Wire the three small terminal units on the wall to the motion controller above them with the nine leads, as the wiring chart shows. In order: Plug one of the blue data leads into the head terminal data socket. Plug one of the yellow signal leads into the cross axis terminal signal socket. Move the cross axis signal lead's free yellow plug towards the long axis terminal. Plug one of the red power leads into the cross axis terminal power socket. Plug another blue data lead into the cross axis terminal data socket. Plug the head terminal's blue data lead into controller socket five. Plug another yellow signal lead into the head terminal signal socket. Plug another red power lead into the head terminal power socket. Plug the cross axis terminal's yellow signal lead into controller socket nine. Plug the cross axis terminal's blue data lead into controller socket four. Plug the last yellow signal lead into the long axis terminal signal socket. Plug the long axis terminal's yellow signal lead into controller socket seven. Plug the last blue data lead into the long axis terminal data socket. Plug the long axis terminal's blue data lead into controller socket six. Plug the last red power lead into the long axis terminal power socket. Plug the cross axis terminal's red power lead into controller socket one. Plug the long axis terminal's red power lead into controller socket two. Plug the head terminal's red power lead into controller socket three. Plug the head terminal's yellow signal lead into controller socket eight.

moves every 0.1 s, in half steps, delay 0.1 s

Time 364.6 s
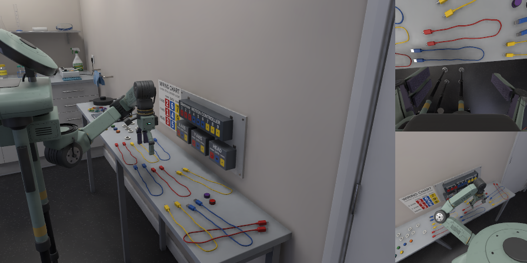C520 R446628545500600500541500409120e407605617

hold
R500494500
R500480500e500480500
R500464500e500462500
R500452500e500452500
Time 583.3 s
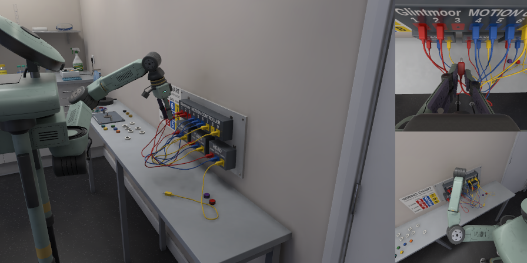C520 R467604586524596512549499413014e373588586

R545506523
R532502516
hold
R506500501
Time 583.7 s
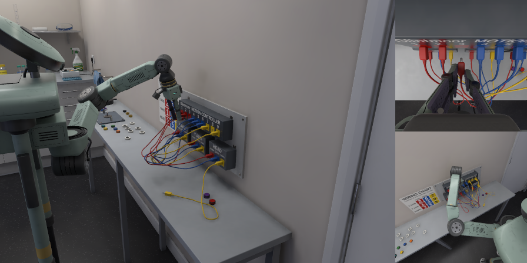C520 R476607592522597512549500413014e381588587

hold
hold
hold
R510498503500498500500
R518498508
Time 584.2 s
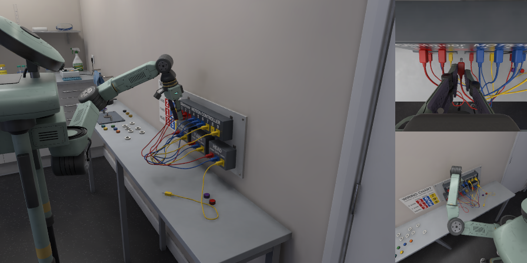C520 R476607592523597513549500413014e382588587

R520498509
R516500509
R512500507
R510500506
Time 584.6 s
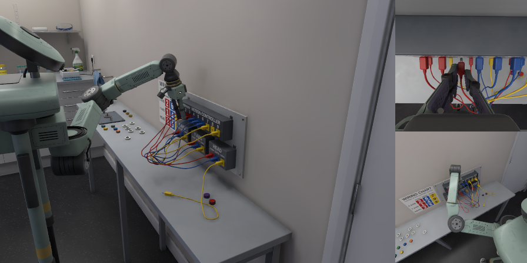C520 R480606594522597513550500413014e385588587

R511500504
hold
hold
hold
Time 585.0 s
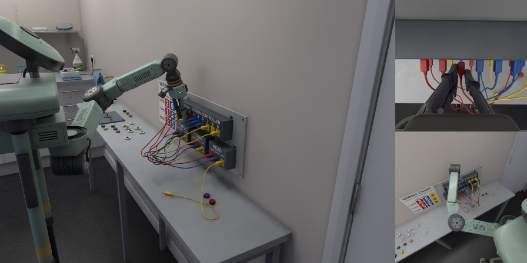C520 R481606594521597513550500413014e387587587

hold
R511502504502500497500
R516502509503500495500
R517502510
R517502510
hold
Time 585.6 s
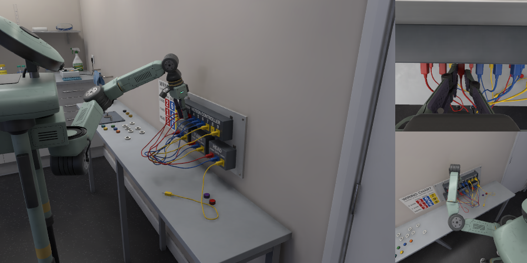C520 R482606595522597513550500413014e388587587

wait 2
R503502502501500498500
R498500499500500500500
hold
R498500499
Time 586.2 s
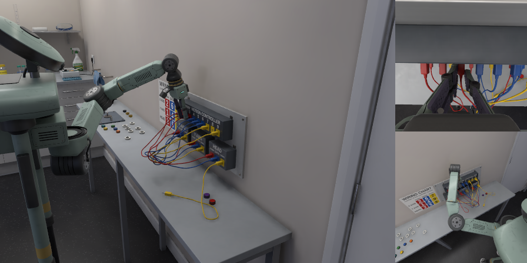C520 R482606595522597513550500414014e388587587

hold
hold
R498500499499500502514
hold
hold
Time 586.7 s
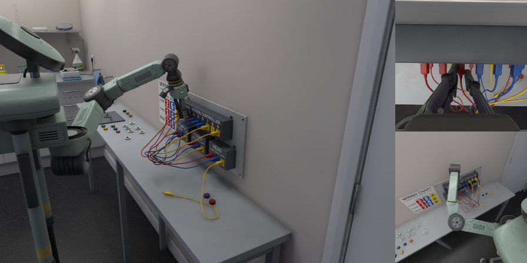C520 R482606595522597513550500414016e388587587

hold
hold
hold
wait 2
R495484497
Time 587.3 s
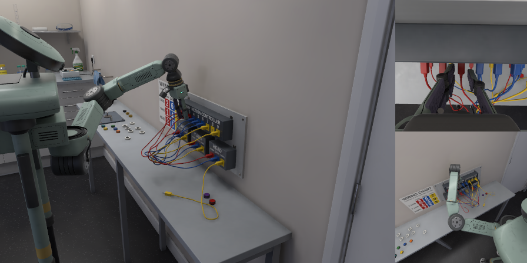C520 R482606595522597513550500414028e388587587

R488466493499502497500
R466448479502504492500
R444446462506502490500
R429468430510492487500
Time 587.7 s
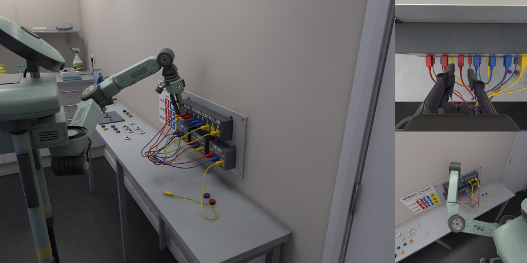C520 R477599592525596514549500413028e385585586

R428500404510480487500
R433528391507472488500
R439544388505470491500
R449556394498466499500e478490490
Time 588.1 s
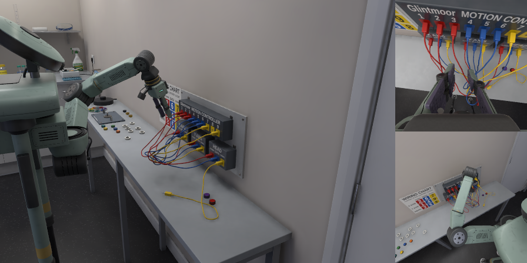C520 R463599572531592525561500421028e368584583

R458564394493458505500e516490500
R474568399485448510500e555484504
R490568407481438514500e577476502
R505558422475432516500e589484504
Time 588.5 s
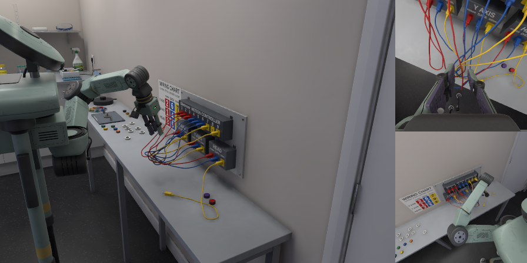C520 R455612552520594528583499444028e369581582

R513548432473430512500e579484498
R521536443474428506500e559480492
R522530448478428502500e553492495
R522526453484428500500e557512504
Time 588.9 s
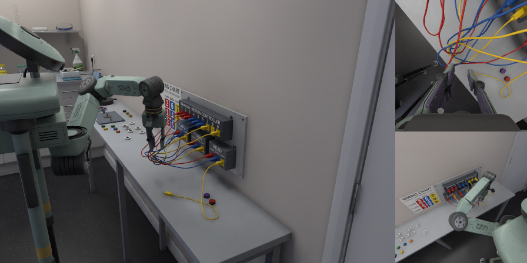C520 R458622538501599517600500492028e385576581

R524528456489428499500e555514504
R525530459494424499500e558516503
R527532465498424499500e559518501
R528538470503426502500e564516497
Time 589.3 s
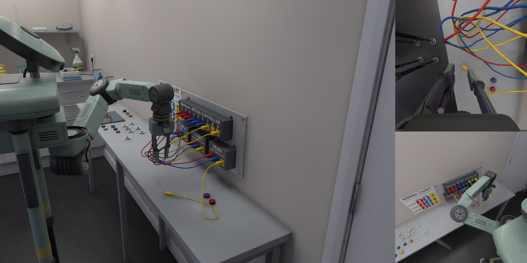C520 R463627529495599509590501543028e396578582

R531542478506430506500e568520492
R529542484509436508500e564510488
R526538490510446510500e552496481
R522528494509458509500e546502484
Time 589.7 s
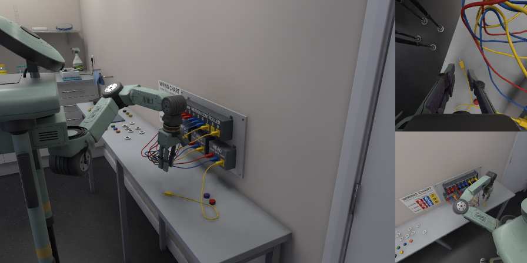C520 R470636525486598510559500580028e410582580

R519522495506466510500e545522493
R515516497505476507500e533520498
R510512499504484505500
R503506499
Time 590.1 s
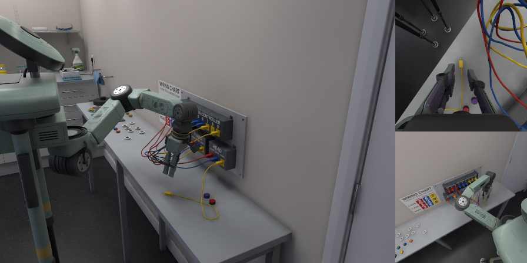C520 R473640524477597510540500592028e419584578

R501502498500498500500
R500500500
hold
hold
hold
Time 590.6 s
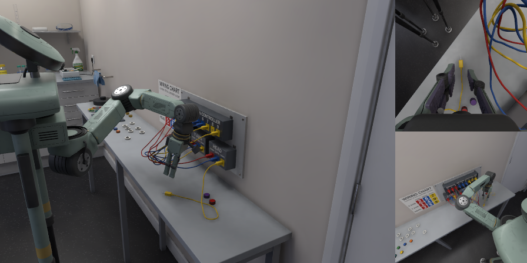C520 R473641524476597510538500592028e420584577

R500514500500498500500
R497530501500496500500
R496554503499494502500
R497568501498494499500
